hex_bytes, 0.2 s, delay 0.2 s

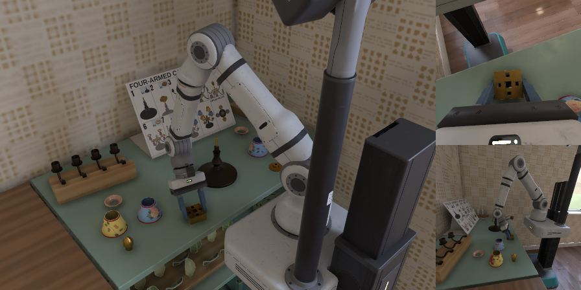R -79 909 953, 22 87 -45, -90 0 -44, 56. Base. Camera 928, 0 56 83, 100 1 0

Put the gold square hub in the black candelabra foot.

84D76F6528238037D3953800800800
